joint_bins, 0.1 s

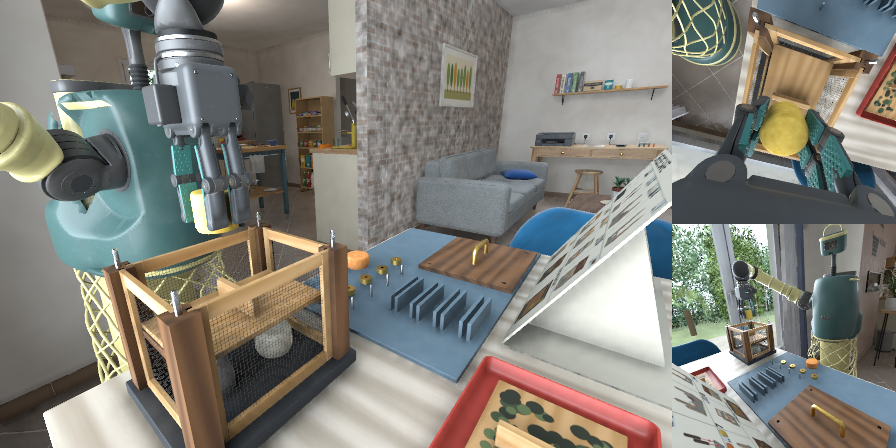R joints 145 51 44 111 -61 -81 -36, 660 -303 242, 1 0 -100, 98 -18 1, 47. Torso joints 490. Base. Camera 970 -546 328, -49 82 -29, 86 50 -3

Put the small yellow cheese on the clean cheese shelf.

129 131 126 126 127 126 124 98 128 128 128 128
